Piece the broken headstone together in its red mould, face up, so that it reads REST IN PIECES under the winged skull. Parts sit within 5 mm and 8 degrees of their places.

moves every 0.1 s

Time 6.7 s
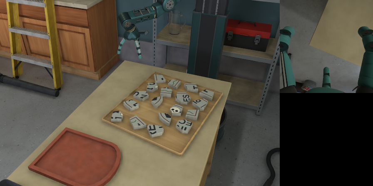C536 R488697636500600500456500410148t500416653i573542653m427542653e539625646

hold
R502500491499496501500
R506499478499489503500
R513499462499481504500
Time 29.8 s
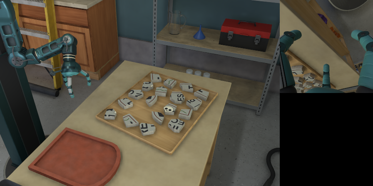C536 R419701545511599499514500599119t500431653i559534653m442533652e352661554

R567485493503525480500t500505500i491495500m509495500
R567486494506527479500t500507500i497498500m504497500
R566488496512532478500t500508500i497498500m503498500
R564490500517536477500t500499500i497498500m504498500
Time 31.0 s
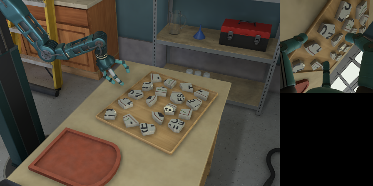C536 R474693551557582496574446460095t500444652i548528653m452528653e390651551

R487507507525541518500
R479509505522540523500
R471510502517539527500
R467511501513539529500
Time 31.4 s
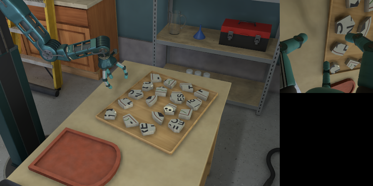C536 R466697553527596498546486412095t500444652i548528653m451528653e394649548

R477509501509542526500
R493506501506544520500
R512503502504547514500
R523502503503550510500
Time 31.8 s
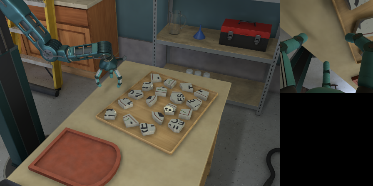C536 R461700554496600503486502401095t500444652i548528653m451528652e396648546

R528504503501550509500
R528506504500548509500
R524509504498543507500
R519511504497537505500
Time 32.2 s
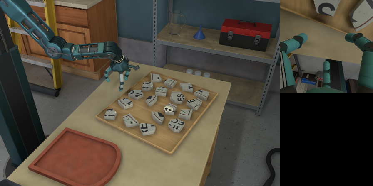C536 R472702556487599509426496433095t500444652i548528653m451528652e401644547

R513512503497527503500
R507512502498517502500
R503508501499509501500
R501503500
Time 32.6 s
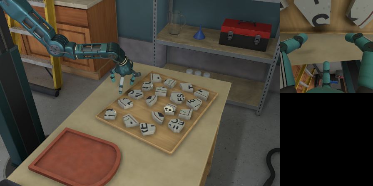C536 R476707557485598511410491457095t500444652i548528653m451528652e403643549

hold
hold
R499509499
R499517499499500500500
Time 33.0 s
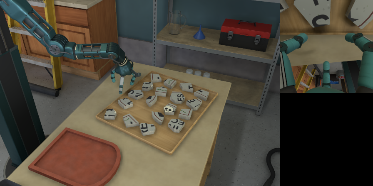C536 R476708557486598511410492457095t500444652i548528653m451528652e403643549

R500521499
R501519500
R500514499
R499509500
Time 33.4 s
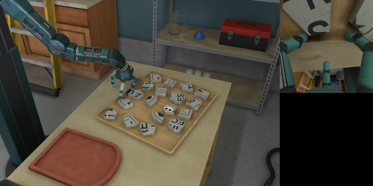C536 R475716556485598510410491457095t500444652i548528653m451528652e404642549

R497504500
R494502501
R488502501500499500500
R482502501
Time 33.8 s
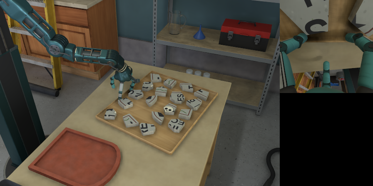C536 R474716556487599509410492457097t500443652i549528652m451528652e401644549

R475502502501499501500
R469502504
R468502504501499501500
R470502504t500504501
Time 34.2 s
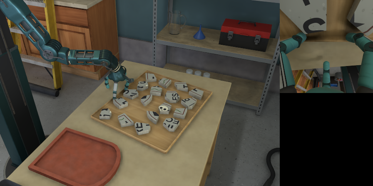C536 R465716557487599509411493455098t500441652i550529652m451528652e391651550

R476502503
R482502502501500502500t500505500
R488502501t500505500
R492502501500500502500t500504500i496498500m504498500
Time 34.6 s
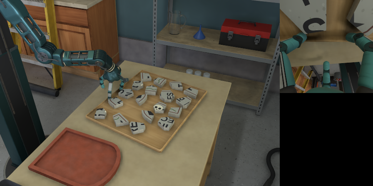C536 R460716557487599509411493454097t500442653i549529652m451528652e386653550

R493502501t500507500i491495500m508495500
hold
Rt500506500i494497500m502499500
R491502502t500504500i497498500m498501500
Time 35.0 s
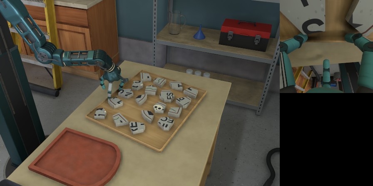C536 R460716557487599508411492454089t500444653i547527652m458524653e386653550

R488502503t500503500i498499500m496502500
R482503503501500502500t500502500i499499500
R477503503501499502500m497502500
R472502502t500502500i500500501
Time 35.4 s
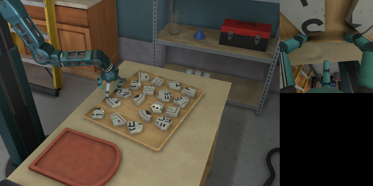C536 R456717557487599509412492453092t500443653i547527652m455526653e382655551

R468502502501499502500t500503500i498499500m501499500
R465503502500498502500
R464503502500498502500
R462503502501498502500
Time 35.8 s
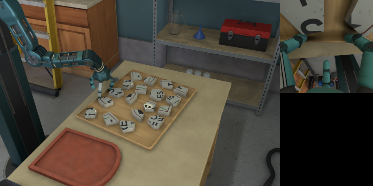C536 R445717558487599508413492451091t500443653i546527652m455526653e371658551

R461502502501498502500
R461502503501498502500
R463502503501498502500
R465502503501498502500
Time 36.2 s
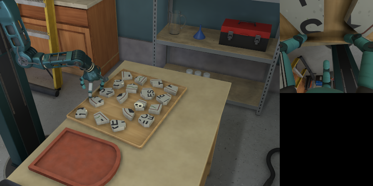C536 R431717558487599508415493448091t500443653i546526652m455526653e358660553

R467503502500498502500i500500501
R470503502
R474502502501499502500
R480502502501499502500
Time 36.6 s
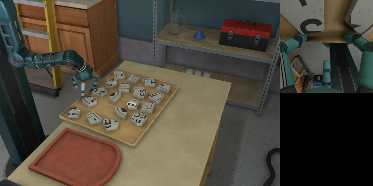C536 R422717559487599507416493446091t500443653i546526652m455526653e349660554

R485503501
R490503501
hold
R492503501
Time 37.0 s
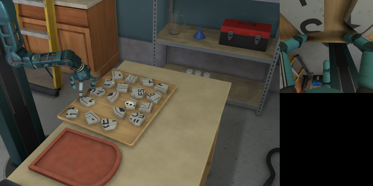C536 R420717559487599507416493446091t500442653i545526652m455526653e347660554

hold
R493503501
R497503501t500502500i502501500m498501500
R501502501t500499500i505503500m494503500
R501497501t500496500i507504500m492505500
R500491500i507504500
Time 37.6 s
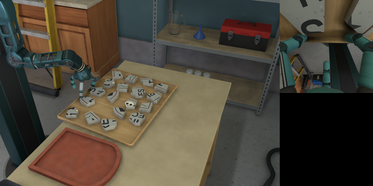C536 R420716559485599507416492446098t500441653i549528652m451528653e349660554

R500484500t500496500i505503500
R501480500i502501500
R500482500t500500499
R500487500t500501500
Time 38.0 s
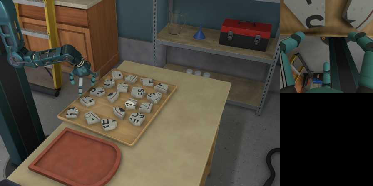C536 R420709559485599507416492446106t500438652i553531652m448530653e349661554

R500493500
hold
hold
hold
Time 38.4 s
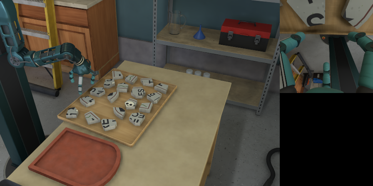C536 R420707559485599508416491446105t500439653i553531652m447530653e350661554

B504500500
B517500500
B533500500
B545500500
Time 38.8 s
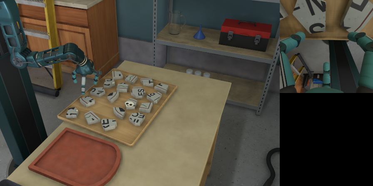C536 R427707556486599507416492446105t500439653i553531652m447530653e356660551

B548500500
B542500500
B528500500
hold
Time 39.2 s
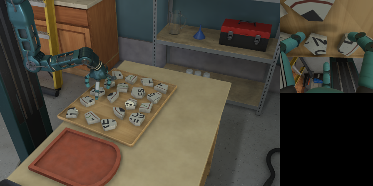C536 R444708548484598508417491446105t500439653i553531652m447530653e371661543

R493497503
hold
hold
hold
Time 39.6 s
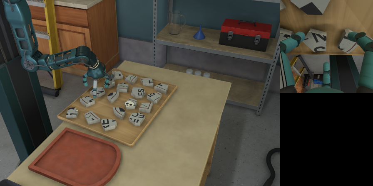C536 R441707549485599507416492446105t500439653i553531652m447530653e371660543

hold
hold
hold
R505488507499494498500
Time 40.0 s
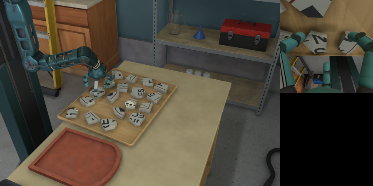C536 R442707549485599507417491445105t500439653i553531652m447530653e371661543

R516479514498487496500
R531480527497479490500
R542488539497473486500
R548495547498469490500
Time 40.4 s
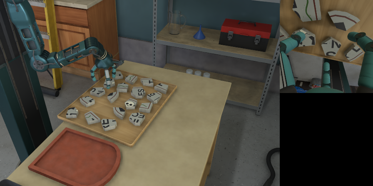C536 R456700561498600500438499421105t500439653i553531652m447530653e380660543

R550498548500469496500
R552500547501470499500
R551502545501472499500
R545507539501476500500
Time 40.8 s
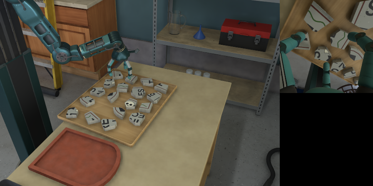C536 R477701581500600499476499403105t500439653i553531652m447530653e406654550

R536512532501481500500
R523515522501488499500
R513515512501493499500
R505510504
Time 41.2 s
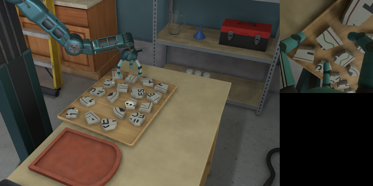C536 R486707589500600500493500400105t500439653i553531652m447530653e420645555

hold
R500501499500500500500
hold
hold
